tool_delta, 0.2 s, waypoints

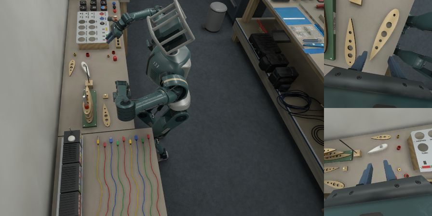R -268 1094 1336, -63 75 -19, -29 -1 96, 32. L -132 1260 905, -5 99 9, 98 3 22, 60. Base. Camera 1357, 9 81 58, 99 -11 0

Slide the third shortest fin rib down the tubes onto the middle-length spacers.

R484570465491501511500 L548508552495490527500 B500500500
